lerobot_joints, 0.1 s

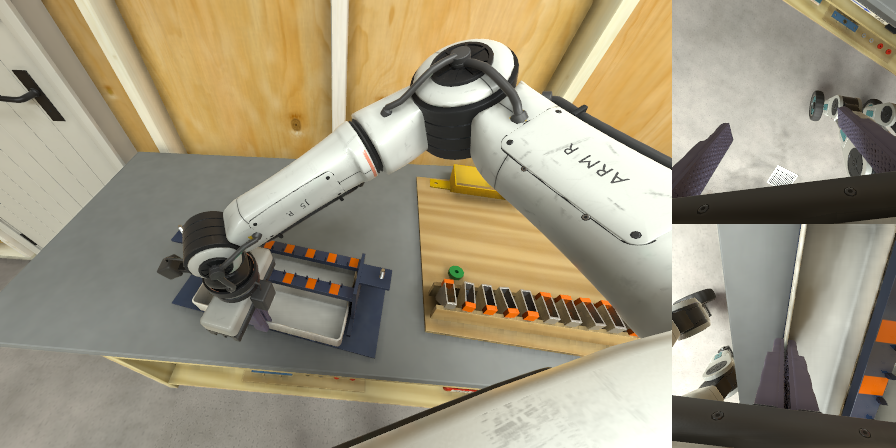R joints 96 -1 -116 94 -87 65 35, 377 50 33, 4 -2 -100, 85 -52 4, 2. L joints 60 133 -52 136 115 -86 26, 180 450 235, 0 0 -100, 29 -96 0, 128. Torso joints 392. Base. Head -17 48. Camera 145 -23 539, 63 -20 -75, -30 -96 0
{"right_j1.pos": 96.1, "right_j2.pos": -1.4, "right_j3.pos": -115.7, "right_j4.pos": 93.7, "right_j5.pos": -87.5, "right_j6.pos": 65.3, "right_j7.pos": 35.2, "right_grip.pos": 2, "left_j1.pos": 60.5, "left_j2.pos": 133.1, "left_j3.pos": -52.0, "left_j4.pos": 136.2, "left_j5.pos": 114.6, "left_j6.pos": -86.2, "left_j7.pos": 25.8, "left_grip.pos": 100, "t1.pos": 392.5, "forward.pos": 0.0, "left.pos": 0.0, "turn_left.pos": 0.0, "pan.pos": -17.2, "tilt.pos": 48.5}

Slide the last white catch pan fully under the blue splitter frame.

{"right_j1.pos": 95.9, "right_j2.pos": 0.3, "right_j3.pos": -116.1, "right_j4.pos": 92.8, "right_j5.pos": -87.8, "right_j6.pos": 64.9, "right_j7.pos": 32.8, "right_grip.pos": 0, "left_j1.pos": 60.4, "left_j2.pos": 133.1, "left_j3.pos": -52.0, "left_j4.pos": 136.2, "left_j5.pos": 114.6, "left_j6.pos": -86.2, "left_j7.pos": 25.8, "left_grip.pos": 100, "t1.pos": 392.4, "forward.pos": 0.0, "left.pos": 0.0, "turn_left.pos": 0.0, "pan.pos": -17.1, "tilt.pos": 48.5}
